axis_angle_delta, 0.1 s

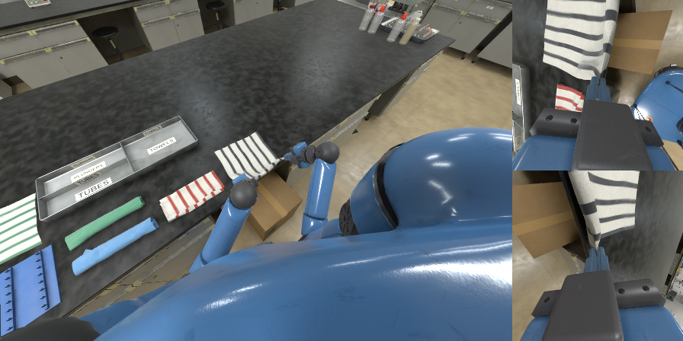R 461 -321 878, 60 21 -77, 74 22 64, 2. L 397 -100 878, 53 -18 -83, -84 -25 -49, 2. Base. Head -21 59. Camera 93 -25 1505, 48 -19 -86, -36 -93 0

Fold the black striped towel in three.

right position: 0.2 0.1 0.1; rotation: -0.30 0.87 -0.40 2.5; gripper: 0.2
left position: 0.5 0.2 0.1; rotation: 0.35 0.90 -0.24 1.0; gripper: 0.0
base: 0.0 0.0 0.0
